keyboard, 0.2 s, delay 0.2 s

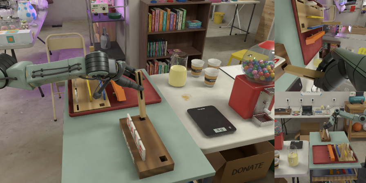R 7 443 773, 78 59 20, -32 11 94, 17, tips 20 36 149, 27 72 151, 5 72 150, -17 65 145. Base. Camera 650, 0 52 85, 100 -1 0

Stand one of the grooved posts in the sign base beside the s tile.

> x15 thumb -1 0 1 ring 1 -1 0
